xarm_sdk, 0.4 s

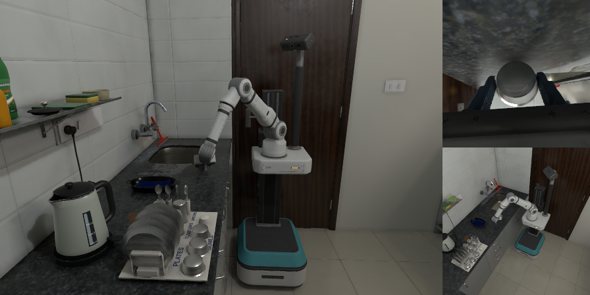R 262 -417 879, -78 -21 -59, 27 -96 0, 63. Base. Camera 1716 -200 1419, -96 -7 -29, -7 100 -2
arm.set_servo_cartesian([262.0, -417.5, 879.3, -179.9, 53.9, 15.6])
arm.set_gripper_position(483)
base.move(0.0, 0.0, 0.0)

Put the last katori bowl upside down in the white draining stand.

arm.set_servo_cartesian([330.4, -406.8, 893.6, -190.0, 42.7, 1.8])
arm.set_gripper_position(447)
